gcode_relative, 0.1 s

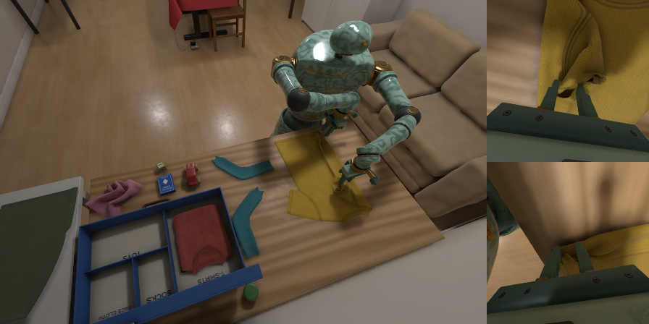R 355 17 799, 7 -18 -98, 94 34 1, 29. L 646 61 797, -1 1 -100, 35 -94 -1, 33. Base. Camera 1145 -422 1677, -54 1 -84, -4 100 4

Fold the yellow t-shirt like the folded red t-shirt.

T1 G91 G1 X-0.5 Y0.7 Z-4.3
T2 G91 G1 X0.2 Y0.6 Z-3.4
